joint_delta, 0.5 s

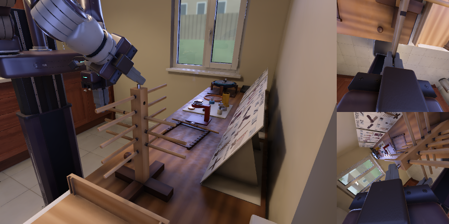R joints 7 58 5 64 -123 -72 161, 595 -77 370, 4 81 -59, -28 -56 -78, 0. L joints -36 51 5 87 0 38 39, 438 -82 256, -1 1 -100, 6 -100 -1, 9. Torso joints 891. Base. Camera 921 -453 469, -49 79 -37, 85 53 2

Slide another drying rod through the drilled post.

R498503501500495504502501 L525545479429497544480491 B500500500
